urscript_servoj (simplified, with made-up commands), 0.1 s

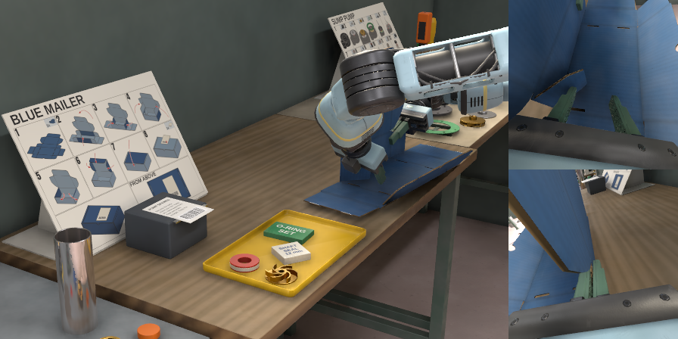R joints 51 39 -42 77 116 -60 -84, 520 -165 835, 13 91 -40, 99 -14 0, 3. L joints 98 35 -113 93 118 -26 -71, 479 54 821, 4 -69 -72, -97 15 -19, 56. Torso joints 458. Base. Camera -187 1602 1436, 50 -79 -34, -85 -53 0
right: servoj([0.8976, 0.6826, -0.7360, 1.3501, 2.0223, -1.0462, -1.4742])
right: rq_move(249)
left: servoj([1.7151, 0.6152, -1.9697, 1.6230, 2.0508, -0.4487, -1.2389])
left: rq_move(126)
set_torso([0.458])
set_base([0.000, 0.000, 0.0000])

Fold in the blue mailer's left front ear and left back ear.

right: servoj([0.8932, 0.6818, -0.7352, 1.3514, 2.0201, -1.0387, -1.4774])
right: rq_move(255)
left: servoj([1.7133, 0.6155, -1.9659, 1.6198, 2.0540, -0.4528, -1.2441])
